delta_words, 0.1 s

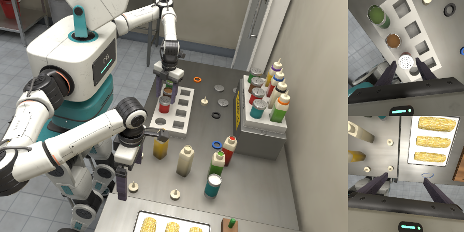R -53 723 529, 0 100 0, -22 0 -98, 128. L 51 825 1065, 0 100 0, 86 0 -52, 69. Base. Camera 1780, 7 66 75, 99 -11 0

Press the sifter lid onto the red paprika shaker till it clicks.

R right 0 L left 1 up 10 tipaway 0 close 37
